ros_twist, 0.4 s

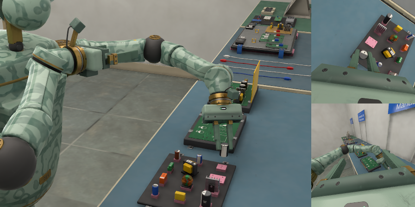R 373 60 1218, 41 91 -6, 91 -40 10, 110. L 645 192 928, 26 -58 -77, -92 -40 0, 23. Base. Camera 827 -923 1541, -31 87 -40, 94 34 1

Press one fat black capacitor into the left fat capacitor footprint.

right_twist: {linear: {x: 0.000, y: 0.000, z: 0.000}, angular: {x: 0.00, y: 0.00, z: 0.00}}
right_gripper: {position: 0.110}
left_twist: {linear: {x: -0.002, y: 0.124, z: 0.024}, angular: {x: -0.01, y: -0.01, z: 1.32}}
left_gripper: {position: 0.001}
cmd_vel: {linear: {x: 0.000, y: 0.000}, angular: {z: 0.000}}
